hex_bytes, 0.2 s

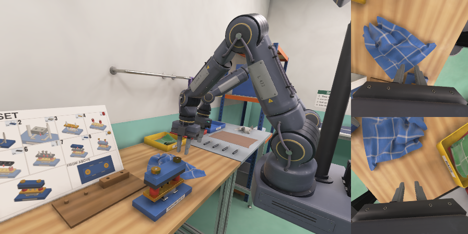R 142 294 905, -11 99 -5, -42 0 91, 27. L 58 294 731, -3 100 0, 89 3 -46, 25. Base. Camera 406, 2 20 98, 100 -9 0

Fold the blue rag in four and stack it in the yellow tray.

7E47238117ED7EA7EAC1177A77E7F37C983B9A1BE1800800800
